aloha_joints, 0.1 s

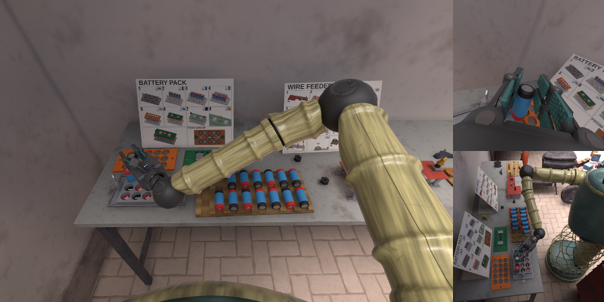R joints 98 -4 63 113 -14 60 114, 562 437 164, 55 83 -9, 84 -54 11, 31. Torso joints 631. Base. Camera 131 18 665, 71 15 -69, 21 -98 0
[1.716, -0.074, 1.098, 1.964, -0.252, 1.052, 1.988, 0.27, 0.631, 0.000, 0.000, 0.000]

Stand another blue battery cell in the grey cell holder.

[1.644, -0.084, 1.063, 1.929, -0.350, 1.063, 2.001, 0.18, 0.632, 0.000, 0.000, 0.000]
